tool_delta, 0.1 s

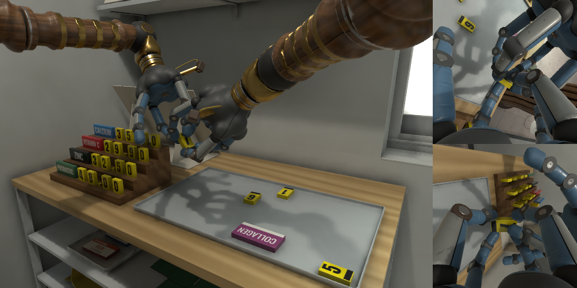R -69 190 684, -64 59 48, 9 -56 82, 44, tips 0 -33 177, 32 -1 178, -1 31 177, -31 1 177. L -86 178 699, 38 79 -48, 64 -60 -47, 12, tips 0 16 180, 122 0 175, 0 -15 179, -115 0 177. Base. Camera 377, -1 28 96, 100 2 0

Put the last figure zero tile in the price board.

R500500500500500500485t500502499i494502498m502496498r503496499 L500500500500500500507t500504499i508500495m500495500r490500495 B500500500
